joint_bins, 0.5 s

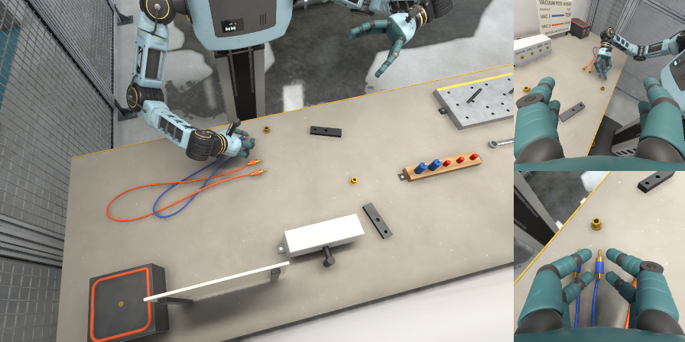R joints 27 31 -34 98 -93 97 -168, 385 -77 48, -36 62 -70, 86 50 0, 17, tips 19 -17 130, 19 16 130, -19 16 130, -19 -16 130. L joints -26 52 52 120 -47 90 -126, 338 303 283, 24 -91 -35, -87 -36 34, 112, tips 19 66 131, 19 -66 131, -19 -66 131, -19 66 131. Torso joints 730. Base. Camera 889 -138 828, -44 8 -89, 24 97 -3

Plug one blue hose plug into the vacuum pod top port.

124 128 125 123 124 122 123 41 128 127 129 128 131 129 128 131 129 128 125 129 128 128 128 128 128 128 128 255 128 128 128 128 128 128 128 128 128 128 128 128 128 128 128 128
